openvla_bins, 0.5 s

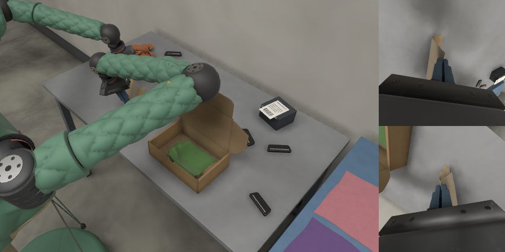R -268 -107 1382, 35 65 68, -94 26 24, 3. L -272 -263 1534, 35 65 67, 94 -26 -24, 3. Base. Camera 1052, 1 -70 -72

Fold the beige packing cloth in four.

102 147 146 128 140 117 14 101 146 147 128 139 117 12 128 128 128
